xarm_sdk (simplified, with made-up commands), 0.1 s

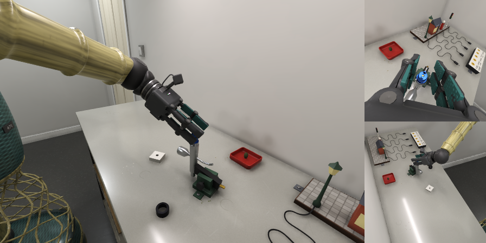R 818 -403 1020, 61 -53 -59, -66 -75 0, 36. Camera 655 -761 1225, 30 86 -42, 95 -32 1
arm.set_servo_cartesian([817.7, -403.0, 1019.7, 179.9, -53.9, -41.1])
arm.set_gripper_position(272)

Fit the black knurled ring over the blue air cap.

arm.set_servo_cartesian([811.2, -402.9, 1044.3, 180.3, -51.9, -41.4])
arm.set_gripper_position(364)
